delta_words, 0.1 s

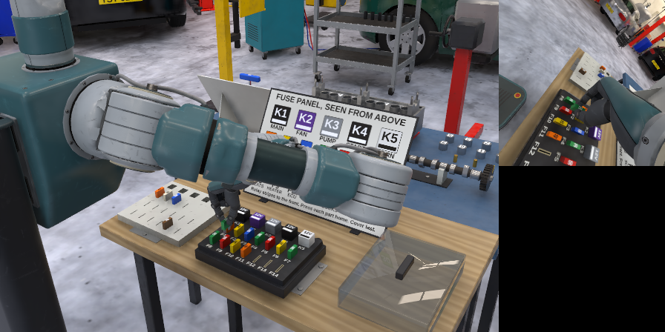R -80 647 974, -1 100 1, -81 -1 59, 0, tips 15 37 124, 16 56 126, 7 45 63, -10 43 56, -22 42 51. Base. Camera 1610, -2 47 88, 100 4 0

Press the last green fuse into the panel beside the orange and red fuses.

R right 38 down 2 near 37 tipaway 0t501510497i502488496m500500500r500500500l500500500 B500500500
